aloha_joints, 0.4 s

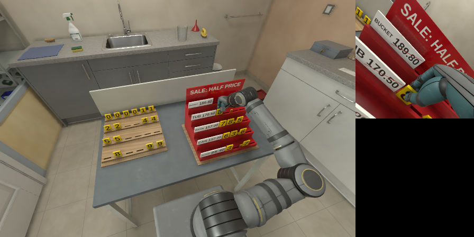R joints 95 88 109 103 -94 66 13, 492 -241 185, 10 -1 -100, 99 -5 10, 2, tips 13 31 105, 18 45 106, 4 47 105. Torso joints 503. Base. Head -17 46. Camera 17 135 696, 67 -20 -72, -28 -96 0
[1.650, 1.545, 1.898, 1.798, -1.635, 1.156, 0.232, 0.03, 0.013, 0.031, 0.105, 0.018, 0.045, 0.106, 0.004, 0.047, 0.105, 0.503, 0.000, 0.000, 0.000, -0.288, 0.799]

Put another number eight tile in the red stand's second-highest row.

[1.650, 1.545, 1.897, 1.796, -1.634, 1.155, 0.229, 0.05, 0.013, 0.030, 0.105, 0.018, 0.048, 0.107, 0.004, 0.048, 0.105, 0.503, 0.000, 0.000, 0.000, -0.290, 0.799]
